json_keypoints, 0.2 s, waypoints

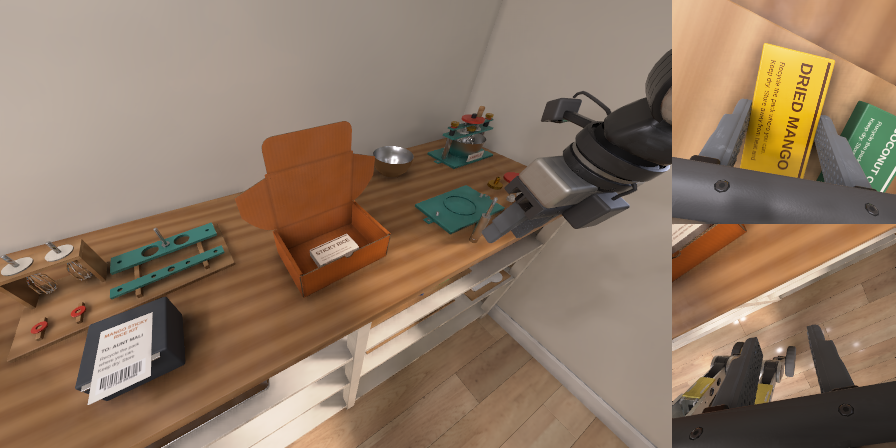R 373 -244 246, 25 14 -96, 27 -96 -7, 41. L 196 775 26, -17 20 -97, 76 65 0, 55. Base. Head 0 42. Camera 124 0 484, 74 0 -67, 0 -100 0
{"right": {"points": [342.3, -260.8, 361.3, 364.3, -215.3, 248.3, 380.7, -273.5, 244.4]}, "left": {"points": [216.6, 751.0, 141.8, 224.7, 799.3, 25.9, 167.5, 750.5, 26.0]}, "base": [0.0, 0.0, 0.000], "head": [0.001, 0.735]}

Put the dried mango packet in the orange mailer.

{"right": {"points": [342.3, -260.7, 361.4, 364.3, -215.3, 248.4, 380.7, -273.4, 244.4]}, "left": {"points": [218.1, 746.7, 173.8, 226.5, 794.3, 57.9, 169.6, 747.4, 58.0]}}
